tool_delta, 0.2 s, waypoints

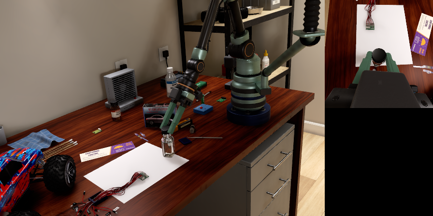R -31 476 970, -50 78 -37, -61 -1 79, 32. Camera 579, -4 38 92, 100 10 0

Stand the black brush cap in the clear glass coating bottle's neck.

R500500500500500500489
